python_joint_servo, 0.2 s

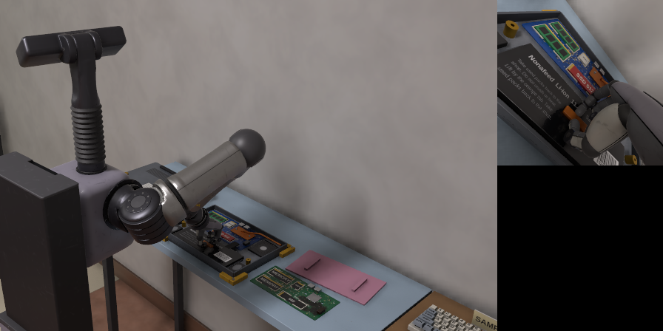R joints 117 18 38 130 42 60 -44, 410 -26 20, 1 4 -100, 100 -9 0, 3, tips 14 26 91, 15 47 92, 6 38 53, -8 36 47. Torso joints 742. Base. Camera -699 -1060 991, 70 57 -43, 64 -77 3
arm.servo_j([2.041, 0.314, 0.658, 2.263, 0.727, 1.044, -0.768])
arm.gripper.move(0.003)
arm.move_thumb(0.014, 0.026, 0.091)
arm.move_index(0.015, 0.047, 0.092)
arm.move_middle(0.006, 0.038, 0.053)
arm.move_ring(-0.008, 0.036, 0.047)
torso.move(0.742)
base.move(0.000, 0.000, 0.000)

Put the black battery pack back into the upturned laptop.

arm.servo_j([2.014, 0.303, 0.652, 2.247, 0.709, 1.045, -0.756])
arm.gripper.move(0.000)
arm.move_thumb(0.016, 0.043, 0.081)
arm.move_index(0.019, 0.032, 0.081)
